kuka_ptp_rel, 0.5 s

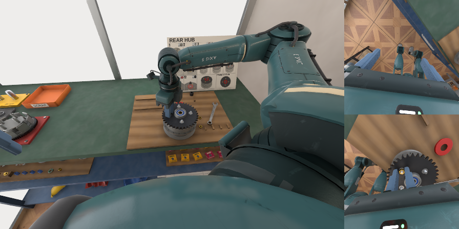R joints 105 64 -109 120 -87 81 -152, 386 -265 113, 0 0 -100, 45 -89 0, 18. L joints 106 48 -82 116 -71 103 -109, 377 177 261, 0 0 -100, 0 -100 0, 110. Torso joints 407. Base. Head -38 47. Camera 92 -49 485, 54 -42 -73, -61 -79 0

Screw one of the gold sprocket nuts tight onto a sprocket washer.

R: PTP_REL {A1 -0.10, A2 -0.01, A3 -0.03, A4 -0.05, A5 -0.06, A6 -0.07, A7 -0.64}
R: GRIP(1.7)
